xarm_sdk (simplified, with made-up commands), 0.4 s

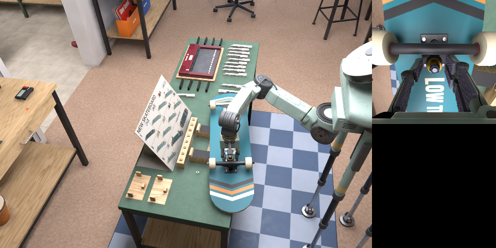R 640 205 122, -6 1 -100, 98 16 -6, 44. Base. Camera 537 1146 1346, 21 -66 -72, -97 -24 -7
arm.set_servo_cartesian([640.5, 204.6, 122.1, -176.7, -0.9, 99.5])
arm.set_gripper_position(311)
base.move(0.0, 0.0, 0.0)

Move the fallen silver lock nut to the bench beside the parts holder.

arm.set_servo_cartesian([680.5, 206.1, 176.5, -176.9, -0.3, 93.5])
arm.set_gripper_position(155)
